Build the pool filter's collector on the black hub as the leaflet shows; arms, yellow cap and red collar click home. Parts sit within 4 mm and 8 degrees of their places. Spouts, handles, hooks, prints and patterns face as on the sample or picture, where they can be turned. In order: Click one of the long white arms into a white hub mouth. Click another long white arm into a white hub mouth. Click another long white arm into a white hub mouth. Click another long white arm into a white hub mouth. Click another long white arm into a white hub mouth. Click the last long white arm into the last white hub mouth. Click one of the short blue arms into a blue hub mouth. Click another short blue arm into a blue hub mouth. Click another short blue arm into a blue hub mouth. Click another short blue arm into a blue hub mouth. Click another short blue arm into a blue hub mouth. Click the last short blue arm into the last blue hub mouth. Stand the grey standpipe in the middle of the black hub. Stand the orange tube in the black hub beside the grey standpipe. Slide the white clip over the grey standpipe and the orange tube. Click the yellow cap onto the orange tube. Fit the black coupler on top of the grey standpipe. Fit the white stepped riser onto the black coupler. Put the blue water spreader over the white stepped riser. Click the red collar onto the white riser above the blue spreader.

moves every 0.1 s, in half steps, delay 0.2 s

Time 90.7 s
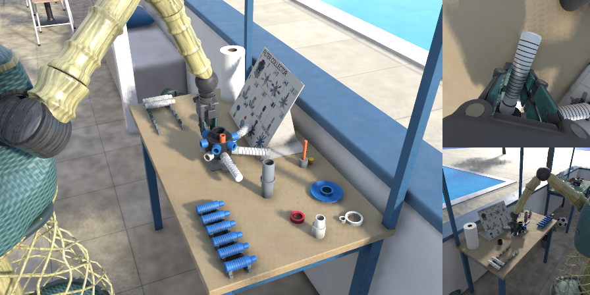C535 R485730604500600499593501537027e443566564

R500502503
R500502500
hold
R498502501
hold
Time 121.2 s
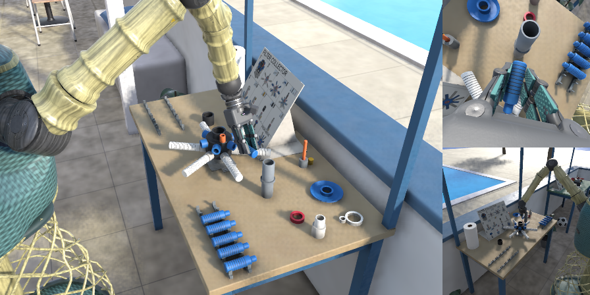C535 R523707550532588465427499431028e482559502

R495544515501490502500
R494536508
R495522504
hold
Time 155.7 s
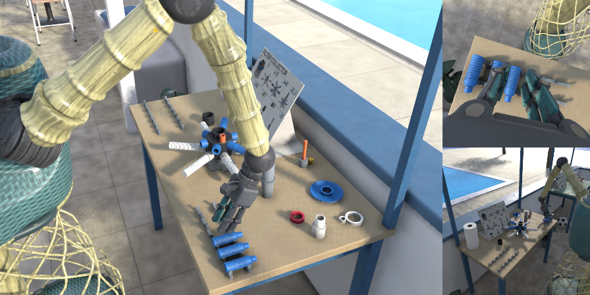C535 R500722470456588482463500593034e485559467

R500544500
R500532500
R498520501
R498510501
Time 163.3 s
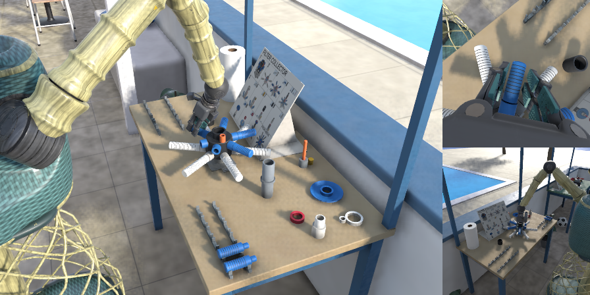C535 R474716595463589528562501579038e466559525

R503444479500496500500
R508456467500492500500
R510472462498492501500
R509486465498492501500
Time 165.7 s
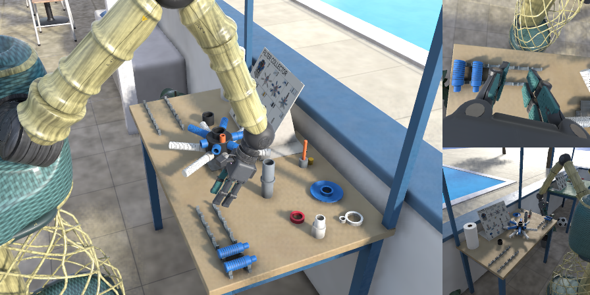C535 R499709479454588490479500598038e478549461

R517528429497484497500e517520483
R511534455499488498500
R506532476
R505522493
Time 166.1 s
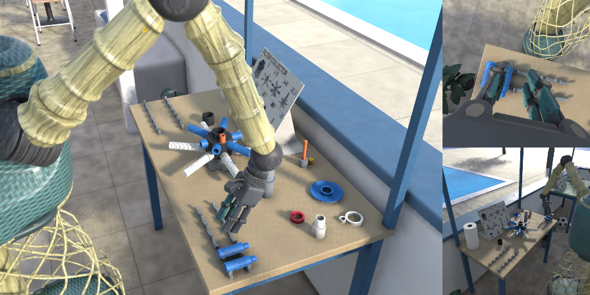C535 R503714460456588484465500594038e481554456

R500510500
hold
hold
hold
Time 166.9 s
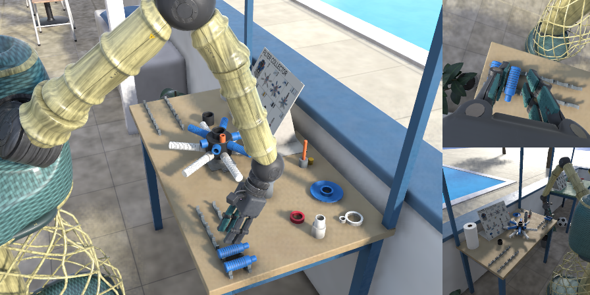C535 R504719458456588482464501593038e483556456

R500552500
R500552500
R499546498
R498532501
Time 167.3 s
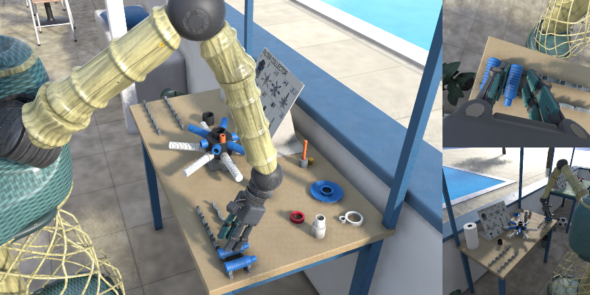C535 R504729459456588482464501593038e490564459

R498520501
R498510501
hold
hold
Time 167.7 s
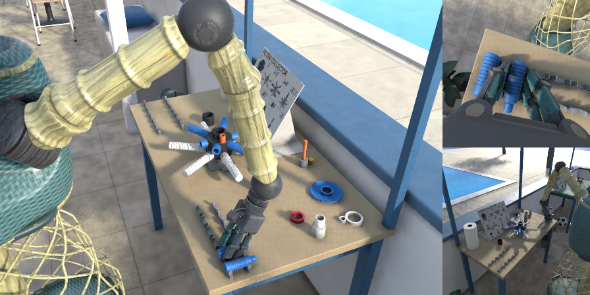C535 R503735458456588482464501593038e492568459

R500498500500500500463
hold
hold
hold
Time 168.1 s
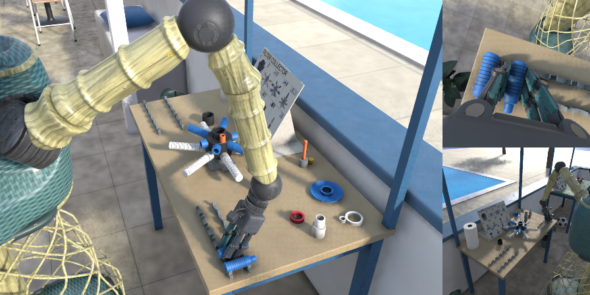C535 R504735458456588482464501593028e493569459

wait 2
R498488501
R498476501
R497456505
R492444515e469456495
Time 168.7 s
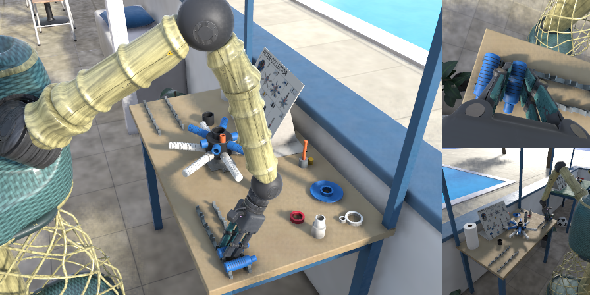C535 R504732459456588482464501593028e491567459

R482450540e471460512
R472464565e476470534
R463474591e480476552
R456478608e480478562
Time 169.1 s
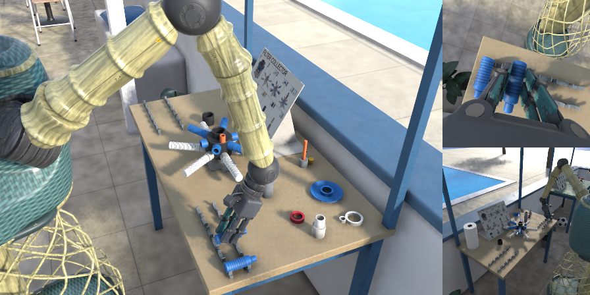C535 R500722467457588482463501593028e485558462

R450480613e480480565
R448480614e479482564
R448480614e476484561
R451480617e475486562
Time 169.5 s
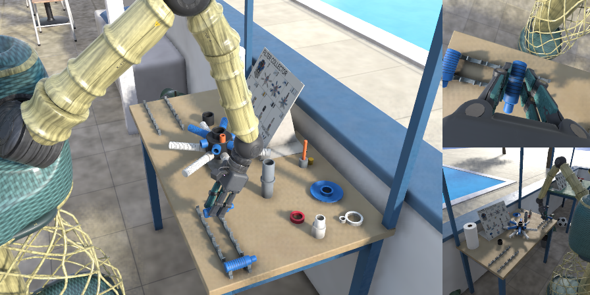C535 R490718490457588481463502593028e480554478

R450480616e473488561
R450478616e473488561
R450478616e472490559
R451480617e472494559
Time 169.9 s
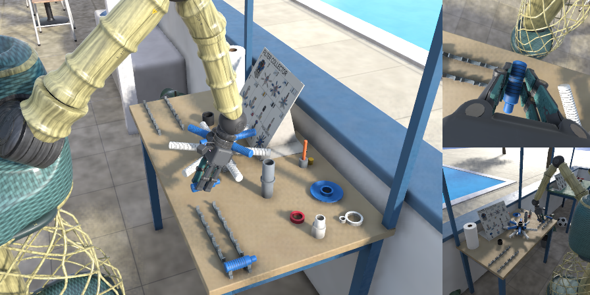C535 R481714513457588481463502593028e476551489

R450480616e469496559
R451478617e469496559
R453480613e469498556
R456484605e471502552
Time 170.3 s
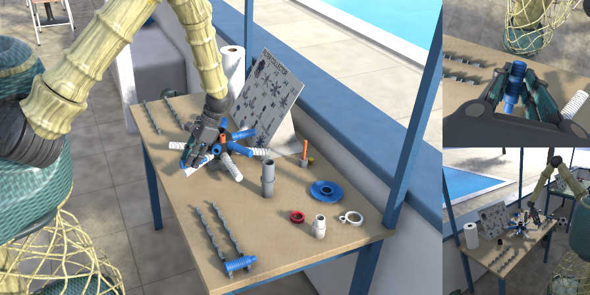C535 R470710538457588481463502593028e468549504

R466496591e481512548
R478512572e494520542
R492532549e510532536
R504544526e519538528
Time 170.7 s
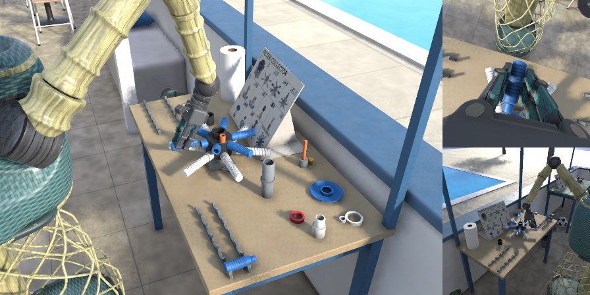C535 R462709561457588482463502593028e462551519

R508538512e519532518
R507524505e512520511
R503510500e507508505
Re501502502
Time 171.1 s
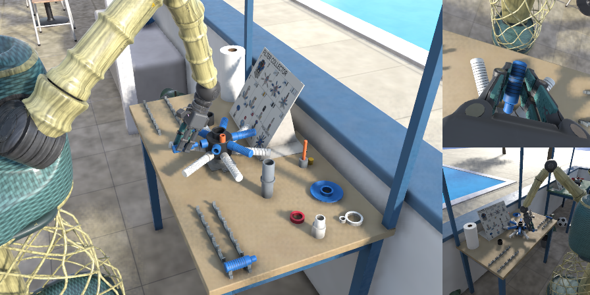C535 R463717564456588482464501593028e465558524

R500500500
hold
hold
R507498502
R515500505500498500500
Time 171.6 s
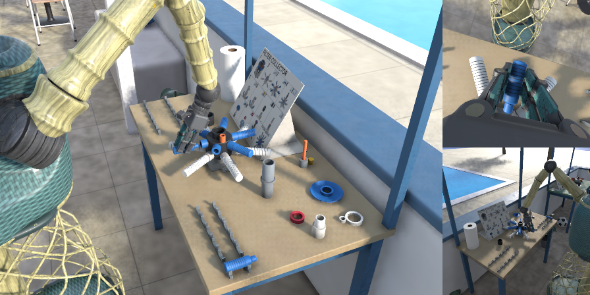C535 R463717564457588482464501593028e465558524

R521500508
R522500510
R522500510
R522502510
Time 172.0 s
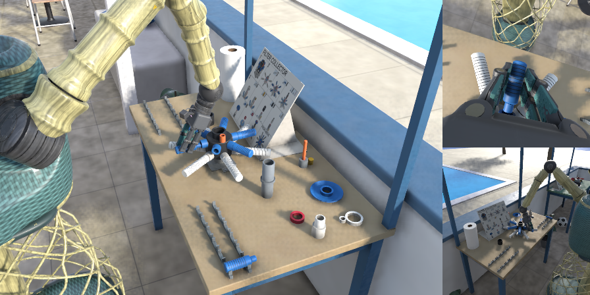C535 R466717566456588482463501593028e466559524

R521500508
R515500505
R515502505
hold
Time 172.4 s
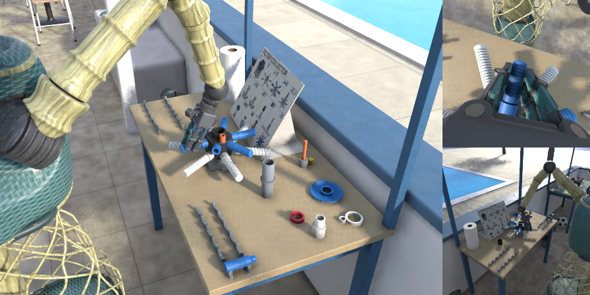C535 R470717567456588482463501593028e468561524

R515502505500500497500
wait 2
R505502503
R500502500
R499502498
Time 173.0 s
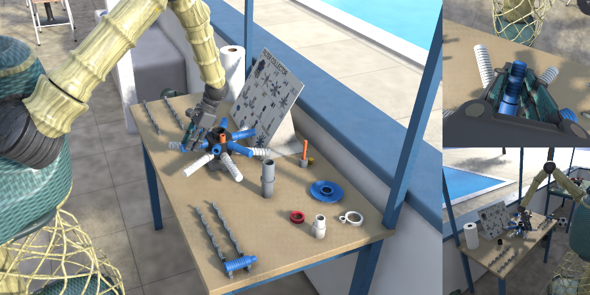C535 R470717567456588482463501593028e468561524

hold
R499502498
hold
hold
R500500500499500498510
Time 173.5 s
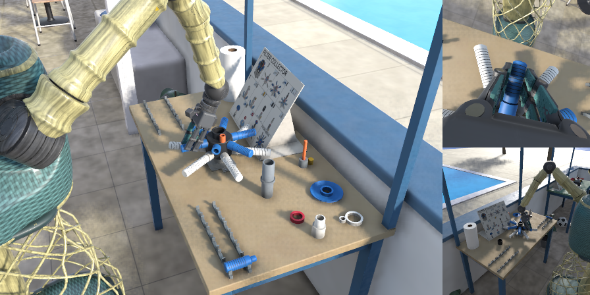C535 R470717567456588482463501593028e467560524

R500500500500500500509
R500498500
R498496501
R498488501
R498478501
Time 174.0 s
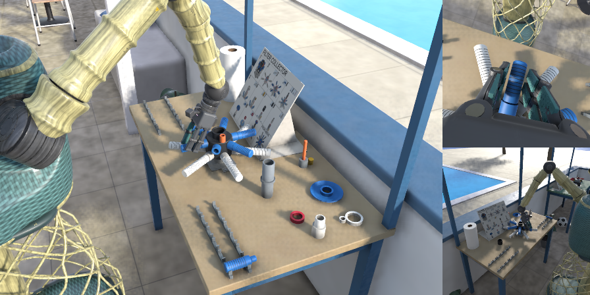C535 R470717567456588482463501593037e467560524

R500460497
R501446492
R509448474
R516464451
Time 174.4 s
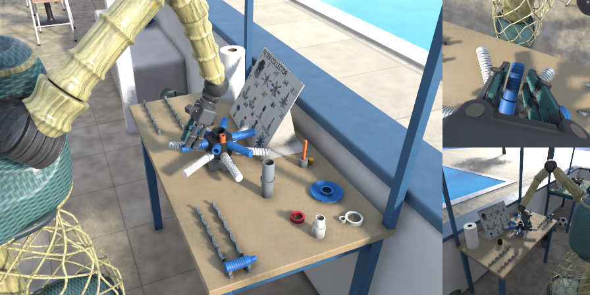C535 R470710567456588482463501593037e464554520

R525486425
R533502404e523488438
R536508392e529492432
R539508386e524492434
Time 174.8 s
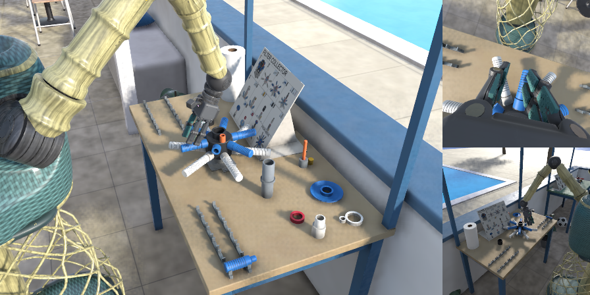C535 R474704554456588482463501593037e466549509

R539508384e523492435
R537510385e520496435
R539510384e520496435
R539510384e517498435
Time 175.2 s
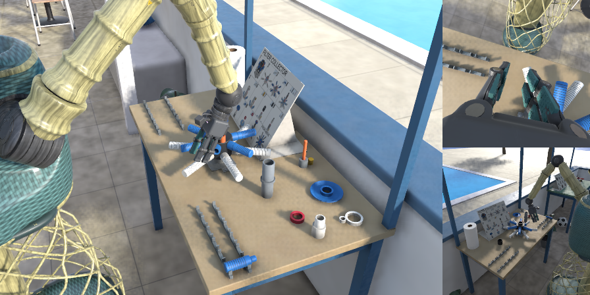C535 R481706532456588483463500593037e470548497

R539508384e516500436
R539510384e514502437
R539510384e514502437
R539510384e511504437
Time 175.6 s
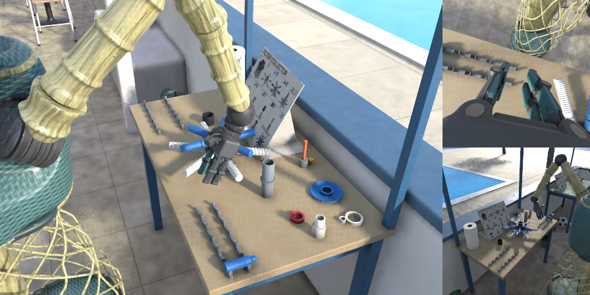C535 R490708503456588483463500593037e475548477

R540508385e510506438
R540508385e510508438
R540508385e510508438
R539510386e510512441
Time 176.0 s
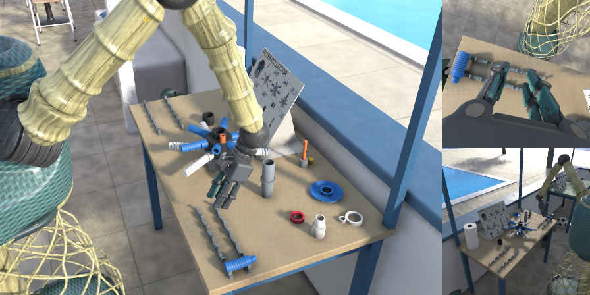C535 R498710478456588483463500593037e478550462

R534510396e508512448
R531512411497500497500e507514457
R523520435
R516530457
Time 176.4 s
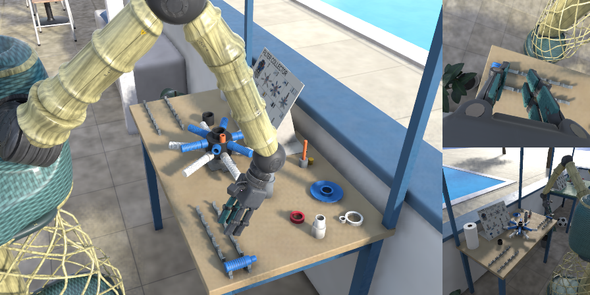C535 R506712454456588483463500593037e480553449

R510528478
R505520493
R501508502
R500500503
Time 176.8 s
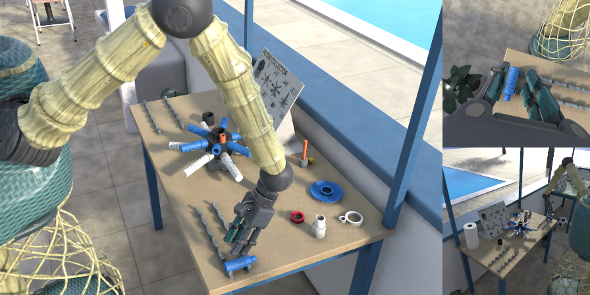C535 R508718446456588482464501593037e483558447

R498498501
hold
hold
R498508501
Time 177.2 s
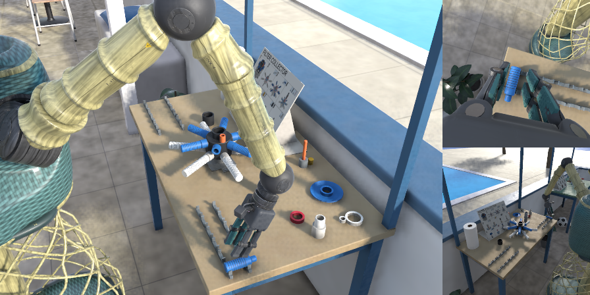C535 R508719446457588482463501593037e483558447

R498520501
R498540501
R500554500
R500554500
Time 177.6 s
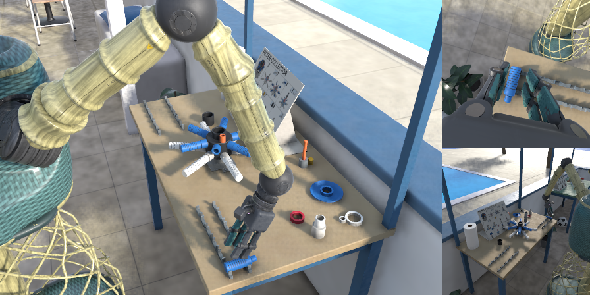C535 R508722446457588482463501593037e486561448

R500546500
R498532501
R497520500
hold
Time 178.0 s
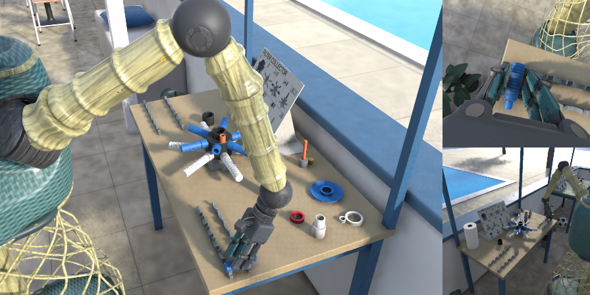C535 R508733446456588482463501593037e492569450

R500502500
R498500501500500500464
hold
hold
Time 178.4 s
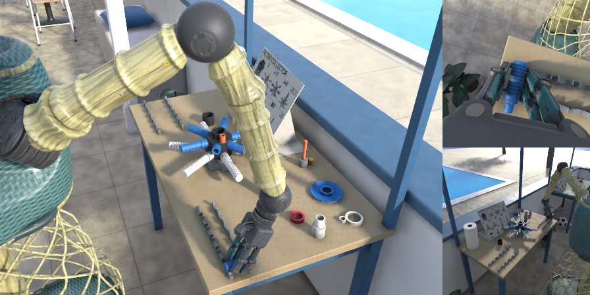C535 R508735446457588482463501593037e493570450

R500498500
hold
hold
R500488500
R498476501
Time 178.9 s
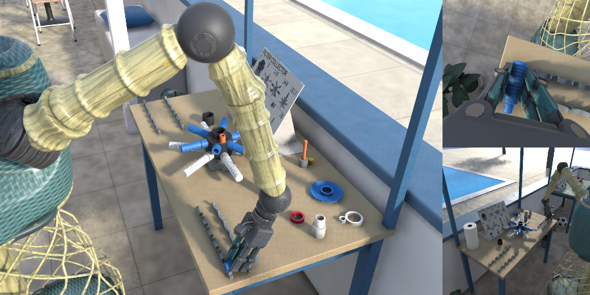C535 R508735446456588482463501593028e493570450

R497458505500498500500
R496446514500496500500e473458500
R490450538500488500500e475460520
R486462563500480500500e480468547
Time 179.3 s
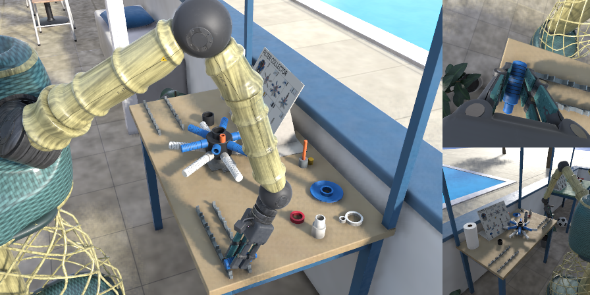C535 R508728447457588482462501593028e488564449

R481470591498472501500e482472574
R476474609498466501500e483476587
R474476613500464500500
R473476614501464502500
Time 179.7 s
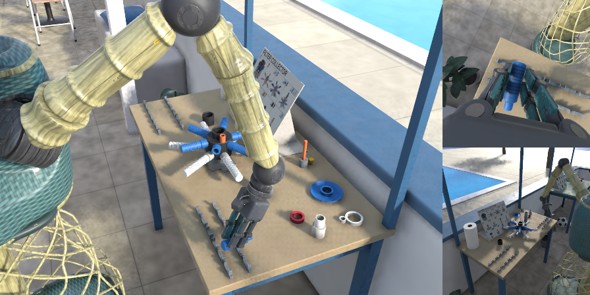C535 R505721463460588474447501585028e484557464

R474476616501462502500
R474478619501462502500
R474476619502462499500
R475476617502462499500e465486576
